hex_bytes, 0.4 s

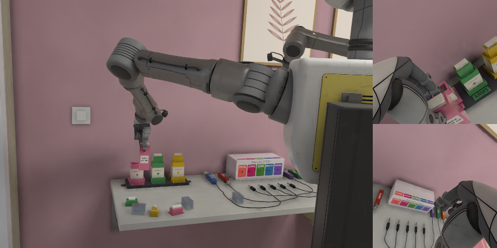R 390 108 1337, 0 100 0, 13 0 99, 104, tips 9 -10 133, 25 112 135, 7 113 135, -11 113 131. L -170 352 1401, 1 100 -1, 26 -1 -96, 19, tips 15 -31 134, 26 -65 136, 6 -66 135, -11 -46 61. Camera 563, 1 17 99, 100 -5 0

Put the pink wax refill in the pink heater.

7FB7FB7FD8008008010008008008008008008008008008008008008007413F36E37F57F37DBF66800800800800800800800800800800800800
